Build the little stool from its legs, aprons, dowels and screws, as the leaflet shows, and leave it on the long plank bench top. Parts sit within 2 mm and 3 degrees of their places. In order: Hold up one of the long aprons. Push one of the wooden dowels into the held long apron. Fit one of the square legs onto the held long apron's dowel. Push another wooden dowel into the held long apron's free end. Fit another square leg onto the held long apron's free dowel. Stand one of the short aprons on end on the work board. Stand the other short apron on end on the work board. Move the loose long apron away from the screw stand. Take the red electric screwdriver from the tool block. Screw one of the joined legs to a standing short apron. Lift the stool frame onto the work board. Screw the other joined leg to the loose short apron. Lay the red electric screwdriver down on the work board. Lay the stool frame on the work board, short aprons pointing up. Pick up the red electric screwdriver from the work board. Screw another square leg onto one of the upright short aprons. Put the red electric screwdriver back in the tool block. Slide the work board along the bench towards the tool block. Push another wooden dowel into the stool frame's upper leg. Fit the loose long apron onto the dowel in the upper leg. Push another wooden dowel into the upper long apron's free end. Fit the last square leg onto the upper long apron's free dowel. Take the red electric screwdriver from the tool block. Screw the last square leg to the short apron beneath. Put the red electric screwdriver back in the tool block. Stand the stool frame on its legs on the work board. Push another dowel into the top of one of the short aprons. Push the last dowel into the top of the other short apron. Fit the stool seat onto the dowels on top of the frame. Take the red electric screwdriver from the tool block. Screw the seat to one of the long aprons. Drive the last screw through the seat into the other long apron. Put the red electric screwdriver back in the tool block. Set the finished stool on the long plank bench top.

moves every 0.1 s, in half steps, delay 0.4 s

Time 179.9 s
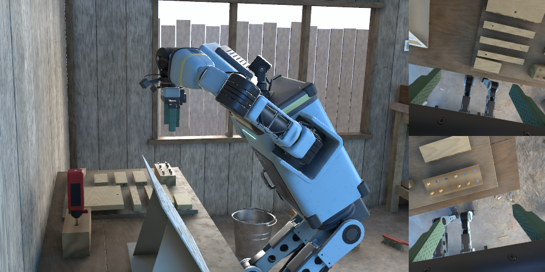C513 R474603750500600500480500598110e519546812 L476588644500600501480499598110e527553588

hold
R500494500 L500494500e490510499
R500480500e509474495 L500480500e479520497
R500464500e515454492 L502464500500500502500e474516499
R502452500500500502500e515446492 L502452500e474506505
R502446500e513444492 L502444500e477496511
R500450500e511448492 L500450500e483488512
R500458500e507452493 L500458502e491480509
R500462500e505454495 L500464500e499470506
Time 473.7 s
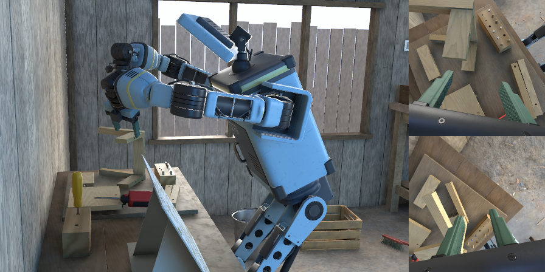C513 R419588762500600500544500590040e468553819 L435601686515584553591509460074e488560614

Le497500510
hold
L500500498500500500500
L500502500
hold
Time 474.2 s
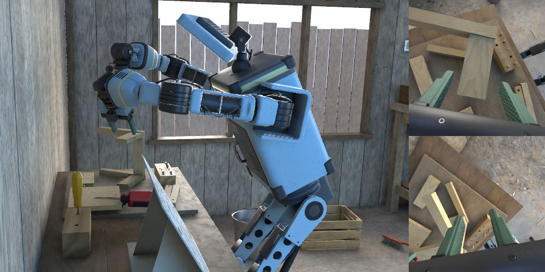C513 R419587762500600499544500590040e468552819 L431605704520584551593500463074e482562630

L500502502
L503514510
L507530521500498498500
L508540527
L508542527
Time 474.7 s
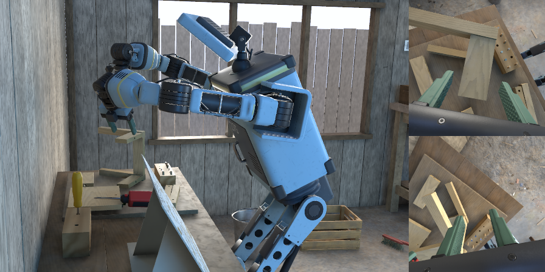C513 R419588762500600499544500590040e469552819 L431605704520584551593501463074e482561630

L509538523
L509532519
L506520511
hold
L500502500
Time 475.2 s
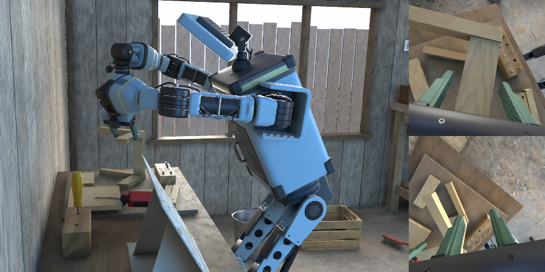C513 R419587762500600499544500590040e469552819 L432613709520584551593500464074e481565632

L500500500500498500464
hold
L498500500500500500500
hold
L500500500
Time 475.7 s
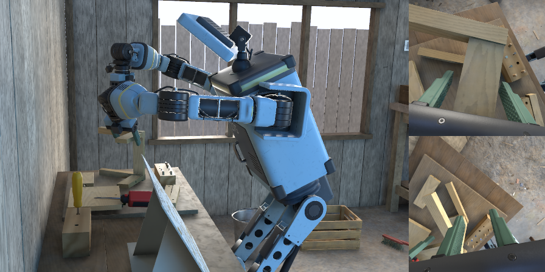C513 R419587762500600499544500590040e469552819 L434617712520584551593500464074e481568632

hold
hold
L500476500500498498500e500480502
L500452500499492496500
L496442501498478488500
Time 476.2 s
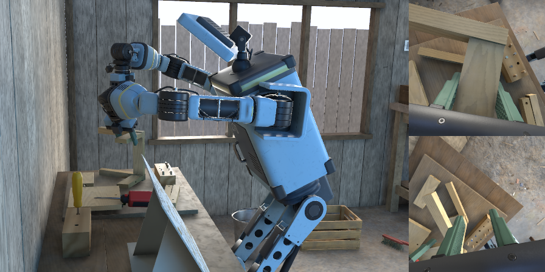C513 R419587762500600499544500590040e469552819 L433617712520584551593500464049e480568633

L496448499500464482500
L494460499501456478500
L494464499501452476500e508474485
L496468501501454474500
L496468501501454476500
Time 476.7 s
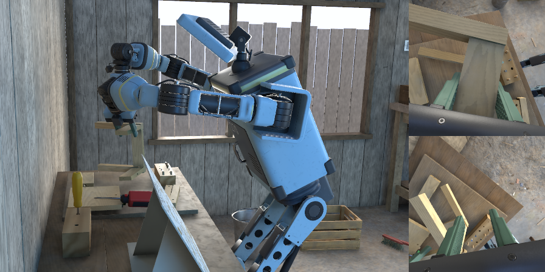C513 R419587762500600499544501590040e468553819 L433609712519583552597493475049e481563633

L496470499501454474500
L494466497501454474500
L494468499501456474500e507474493
L494470499503456473500
L492472497502456471500e505492489
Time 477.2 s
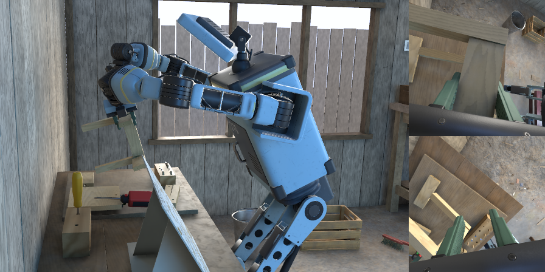C513 R419588762500600499544500590040e469552819 L432600712514580559594470518049e483557629

L489478495502456471500e502504488
L485480494504456471500e501502492
Re500500500 L483482492504456471500e501506492
L478488489504458469500
L476494487506458469500
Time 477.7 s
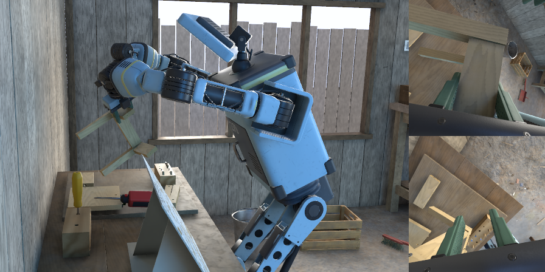C513 R419588762500600499544500590040e469552819 L429592711509576564564446555049e485553626

L476502489506458469500e499516492
L478506489506458469500e499516490
Re502492498 L483508492506458469500e501516490
L485512494508458467500e502510488
L492520497508460467500e500522486
